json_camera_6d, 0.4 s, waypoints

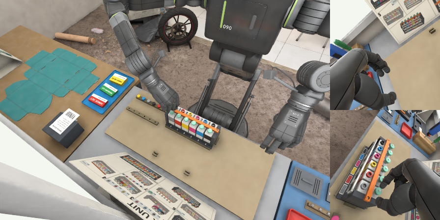R 19 -12 760, 8 55 83, 80 47 -39, 9, tips 15 29 125, 19 62 126, 6 45 63, -10 43 56, -22 42 51. L 326 93 594, 8 55 83, 54 -72 43, 40, tips 15 -19 124, 24 -74 125, 6 -74 125, -10 -41 66, -22 -39 59. Base. Camera 772, -8 -56 -83
{"right": {"position": [0.019, -0.012, 0.760], "rotation": [0.600, -0.689, 0.406, 0.796, 0.466, -0.386], "gripper": 0.009, "thumb": [0.015, 0.029, 0.125], "index": [0.019, 0.062, 0.126], "middle": [0.006, 0.045, 0.063], "ring": [-0.010, 0.043, 0.056], "little": [-0.022, 0.042, 0.051]}, "left": {"position": [0.326, 0.093, 0.594], "rotation": [-0.837, -0.414, 0.356, 0.541, -0.724, 0.429], "gripper": 0.040, "thumb": [0.015, -0.019, 0.124], "index": [0.024, -0.074, 0.125], "middle": [0.006, -0.074, 0.125], "ring": [-0.010, -0.041, 0.066], "little": [-0.022, -0.039, 0.059]}, "base": [0.000, 0.000, 0.000]}

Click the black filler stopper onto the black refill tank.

{"right": {"position": [-0.021, -0.057, 0.785], "rotation": [0.929, -0.340, 0.144, 0.362, 0.759, -0.541], "gripper": 0.011, "thumb": [0.015, 0.029, 0.125], "index": [0.016, 0.065, 0.125], "middle": [0.006, 0.044, 0.073], "ring": [-0.010, 0.041, 0.062], "little": [-0.021, 0.039, 0.057]}, "left": {"position": [0.325, 0.091, 0.594], "rotation": [-0.837, -0.414, 0.357, 0.541, -0.723, 0.430], "gripper": 0.040, "thumb": [0.015, -0.019, 0.124], "index": [0.024, -0.074, 0.125], "middle": [0.006, -0.074, 0.125], "ring": [-0.010, -0.041, 0.065], "little": [-0.021, -0.040, 0.060]}, "base": [0.000, 0.000, 0.000]}
